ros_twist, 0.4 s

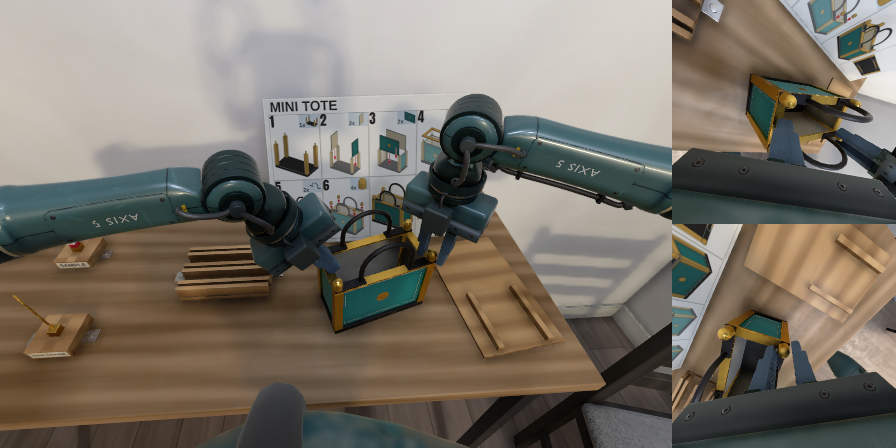R 421 -215 142, 0 0 -100, -72 -69 0, 22. L 427 -53 137, 11 -51 -85, 18 -83 52, 0. Base. Head -9 43. Camera 110 -12 522, 72 -11 -69, -15 -99 0

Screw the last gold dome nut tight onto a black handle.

right_twist: {linear: {x: 0.001, y: 0.000, z: 0.001}, angular: {x: 0.00, y: 0.00, z: 2.09}}
right_gripper: {position: 0.022}
left_twist: {linear: {x: 0.000, y: 0.000, z: 0.000}, angular: {x: 0.00, y: 0.00, z: 0.00}}
left_gripper: {position: 0.000}
cmd_vel: {linear: {x: 0.000, y: 0.000}, angular: {z: 0.000}}
head: {pan: 0.00, tilt: 0.00}
